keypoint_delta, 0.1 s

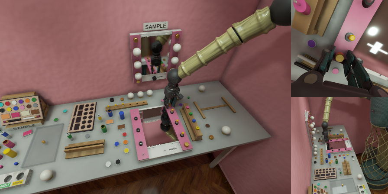R 161 688 605, 0 100 0, -94 0 -35, 36. Camera 1541, 0 72 70, 100 0 0

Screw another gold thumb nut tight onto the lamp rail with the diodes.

R500500500466500488533500513
